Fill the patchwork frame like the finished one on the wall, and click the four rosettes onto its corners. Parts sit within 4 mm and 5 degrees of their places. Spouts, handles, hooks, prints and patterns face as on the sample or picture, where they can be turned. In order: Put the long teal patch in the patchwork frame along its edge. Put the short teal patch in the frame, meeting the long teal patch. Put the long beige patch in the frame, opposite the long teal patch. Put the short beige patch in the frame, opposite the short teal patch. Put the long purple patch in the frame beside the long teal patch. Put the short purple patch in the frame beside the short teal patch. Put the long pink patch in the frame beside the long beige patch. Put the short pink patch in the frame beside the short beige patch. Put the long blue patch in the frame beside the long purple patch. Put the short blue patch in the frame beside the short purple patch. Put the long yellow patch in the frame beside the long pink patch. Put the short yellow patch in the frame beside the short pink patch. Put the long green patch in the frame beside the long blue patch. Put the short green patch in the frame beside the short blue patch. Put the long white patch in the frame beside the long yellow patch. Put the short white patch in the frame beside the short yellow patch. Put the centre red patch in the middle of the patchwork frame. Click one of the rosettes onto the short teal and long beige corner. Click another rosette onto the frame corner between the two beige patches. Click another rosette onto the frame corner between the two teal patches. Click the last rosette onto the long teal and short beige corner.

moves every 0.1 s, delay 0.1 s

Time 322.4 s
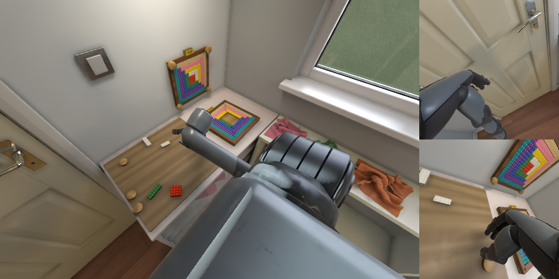C550 R487639362503599489485512598029t516524624i526570625m506570624r487540566e560616293 L340599217501600500576499435096t517513622i529394623m506393625r482393621e420598159 E450551

R472500464502481501500
R472500464502482501500
R471500463502482501500
R471500463501481501500
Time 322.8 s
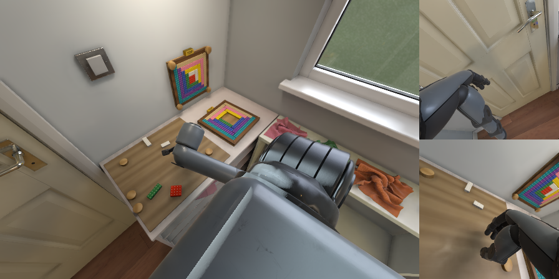C550 R476639349505600493462508592029t516524624i526570625m506570624r487540566e561615292 L340599217501600500576499435096t517513622i529394623m506393625r482393621e420598159 E450551

R471500463501481502500
R471500464502482502500
R471500464502482502500e494501508
R472501464501481502500
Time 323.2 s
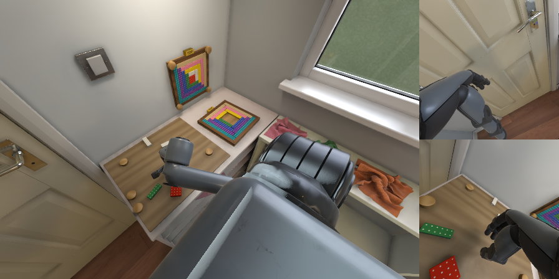C550 R461639331504600498435504576029t516524624i526570625m506570624r487540566e558616294 L340599217501600500576499435096t517513622i529394623m506393625r482393621e420598159 E450551

R473504464501482502500
R474506467501483502500
R481508476500487502500
R489509485500492501500
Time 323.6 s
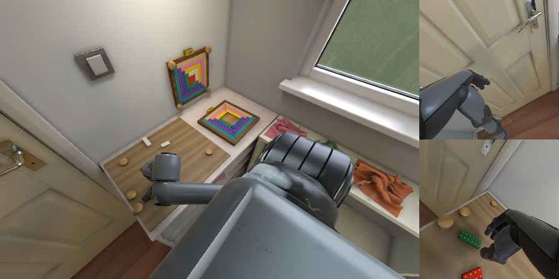C550 R450641318502600501419501558029t516524624i526570625m506570624r487540566e555617296 L340599217501600500576499435096t517513622i529394623m506393625r482393621e420598159 E450551

R495507493500496501500
R498504499
hold
hold
